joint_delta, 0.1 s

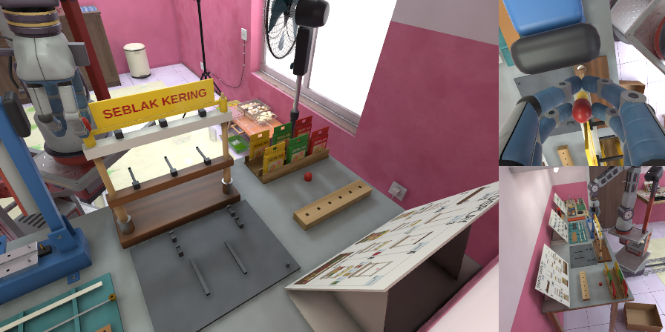R joints 31 -10 129 -5 63 -158, 529 -176 324, -7 -5 -100, -63 78 0, 0, tips 18 -6 146, 18 7 146, -18 18 146, -18 -18 146. Torso joints 415. Base. Camera 946 -460 572, -24 73 -64, 95 32 1

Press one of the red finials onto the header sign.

R500501501500498501500t500502499i500495498m500497499r500503499 B500500500
